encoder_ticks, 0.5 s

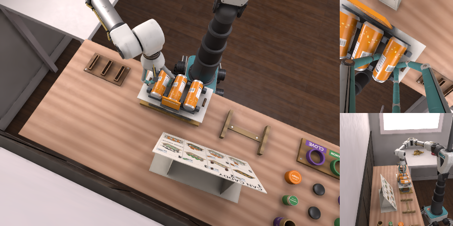R joints 80 67 -85 110 -91 85 -36, 428 -261 138, -3 8 -100, -19 -98 -7, 30, tips 0 -54 200, 3 2 194, -5 3 196. Torso joints 428. Base. Camera 871 -183 991, -35 1 -94, -18 98 7
2957,2814,1081,3305,1008,3020,1636,30,0,-54,200,3,2,194,-5,3,196,428,0,0,2048

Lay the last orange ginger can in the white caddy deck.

2954,2811,1079,3303,1010,3022,1637,16,0,-43,199,-3,-4,191,3,-3,192,428,0,0,2048
